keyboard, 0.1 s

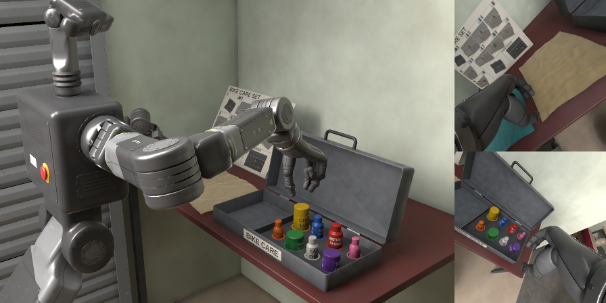R 157 469 1038, 0 100 0, 80 0 61, 36, tips 15 21 124, 23 72 125, 6 72 125, -10 40 66, -21 40 59. L -204 665 1648, 0 100 0, -88 0 -47, 37, tips 15 -21 125, 23 -72 125, 6 -73 125, -10 -40 66, -22 -39 60. Base. Camera 736, -1 34 94, 100 2 0

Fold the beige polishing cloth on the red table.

R> f16 w13 z2 little 0 -1 0 L> d1 f2
